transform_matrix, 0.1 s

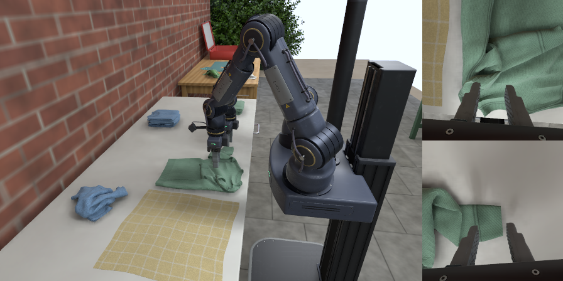R 368 -246 839, 0 0 -100, -18 -98 0, 36. L 380 41 900, 0 1 -100, 1 -100 -1, 32. Base. Camera 225 930 1457, 17 -87 -46, -98 -18 -3
right matrix: 0.984 -0.175 0.001 0.368 -0.175 -0.984 -0.001 -0.246 0.001 0.001 -1.000 0.839; gripper: 0.036
left matrix: 1.000 0.006 -0.001 0.380 0.006 -1.000 0.007 0.041 -0.001 -0.007 -1.000 0.900; gripper: 0.032
base: 0.000 0.000 0.000

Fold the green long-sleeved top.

right matrix: 0.985 -0.174 0.002 0.368 -0.174 -0.985 -0.001 -0.246 0.002 0.001 -1.000 0.839
left matrix: 1.000 0.019 -0.001 0.382 0.019 -1.000 0.003 0.038 -0.001 -0.003 -1.000 0.899
